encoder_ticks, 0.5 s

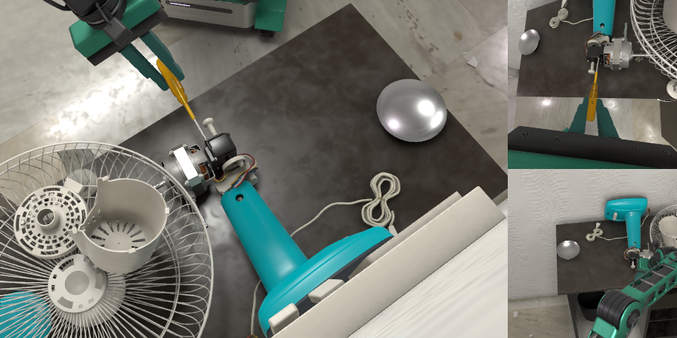R joints -13 48 -21 66 -62 46 18, 974 153 88, 2 39 -92, 58 -76 -31, 19. Camera 1404 372 901, -34 -6 -94, -17 98 0
1902,2598,1813,2801,1340,2566,2254,19

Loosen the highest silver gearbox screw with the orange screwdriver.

2157,2787,2235,2577,1197,2748,2515,0
